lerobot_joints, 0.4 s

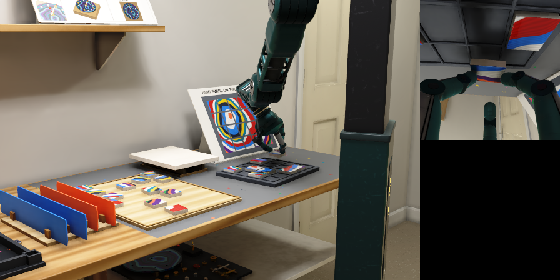R joints 61 41 49 -34 -105 -9, 242 -531 74, -16 -56 -81, 73 -62 29, 45, tips 0 -30 154, 23 13 154, -32 18 152. Torso joints 719. Base. Camera -233 1374 479, 35 -92 -19, -93 -36 0
{"j1.pos": 60.6, "j2.pos": 40.5, "j3.pos": 49.4, "j4.pos": -33.5, "j5.pos": -105.0, "j6.pos": -9.3, "grip.pos": 31, "thumb_x.pos": 0.0, "thumb_y.pos": -29.8, "thumb_z.pos": 154.0, "index_x.pos": 22.8, "index_y.pos": 13.1, "index_z.pos": 153.6, "middle_x.pos": -31.8, "middle_y.pos": 18.3, "middle_z.pos": 152.1, "t1.pos": 718.6, "forward.pos": 0.0, "left.pos": 0.0, "turn_left.pos": 0.0}

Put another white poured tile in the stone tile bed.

{"j1.pos": 61.5, "j2.pos": 40.9, "j3.pos": 47.8, "j4.pos": -32.9, "j5.pos": -104.2, "j6.pos": -7.7, "grip.pos": 20, "thumb_x.pos": 0.0, "thumb_y.pos": -21.6, "thumb_z.pos": 151.6, "index_x.pos": 11.4, "index_y.pos": 7.1, "index_z.pos": 148.8, "middle_x.pos": -32.1, "middle_y.pos": 18.5, "middle_z.pos": 152.2, "t1.pos": 718.6, "forward.pos": 0.0, "left.pos": 0.0, "turn_left.pos": 0.0}
